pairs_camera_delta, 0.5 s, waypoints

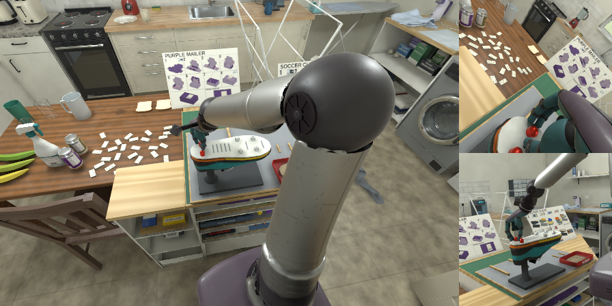R -103 -35 745, 2 66 75, -48 -65 58, 22, tips 15 28 124, 24 65 126, 6 65 125, -10 40 66, -22 39 60. Base. Camera 770, 0 -65 -76

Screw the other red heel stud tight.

position x=+0 y=-2 z=-1 rotation rx=-0.3 ry=-32.7 rz=-36.6 grip=-1 thumb thumb_x=+0 thumb_y=+0 thumb_z=+0 middle middle_x=+0 middle_y=+0 middle_z=+0 little little_x=+1 little_y=+0 little_z=-1 | base forward=+0 left=+0 turn_left=+0.0
